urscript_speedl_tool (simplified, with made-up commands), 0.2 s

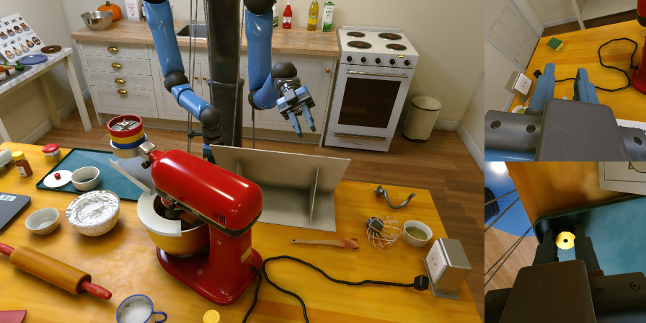R -108 815 1055, 0 100 0, -21 0 -98, 25. L 176 476 788, 20 34 -92, -84 54 2, 27. Base. Camera 837, 0 60 80, 100 -1 0

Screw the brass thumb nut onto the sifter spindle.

right: speedl(in_tool([-0.001, 0.010, -0.109, -0.02, 0.00, -0.09]), a=5)
right: rq_move(255)
left: speedl(in_tool([0.000, 0.000, 0.000, 0.00, 0.00, 0.00]), a=5)
left: rq_move(181)
set_base([0.000, 0.000, 0.00])
